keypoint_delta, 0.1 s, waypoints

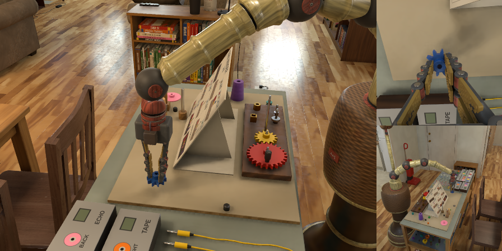R -89 669 811, -1 100 1, 99 1 -17, 22. Base. Camera 751, 0 53 85, 100 0 0

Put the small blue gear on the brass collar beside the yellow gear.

R553469507508500498497500506 B501499500
